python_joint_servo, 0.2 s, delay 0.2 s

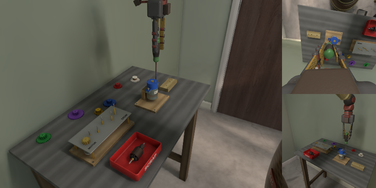R joints 32 28 23 70 0 59 153, 616 -362 260, 0 0 -100, 9 100 0, 32. Torso joints 260. Camera 440 419 550, 26 -80 -55, -96 -29 -3
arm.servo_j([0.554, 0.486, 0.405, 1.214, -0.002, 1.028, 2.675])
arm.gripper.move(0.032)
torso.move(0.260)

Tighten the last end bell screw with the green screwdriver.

arm.servo_j([0.557, 0.484, 0.395, 1.207, 0.008, 1.052, 2.343])
arm.gripper.move(0.000)
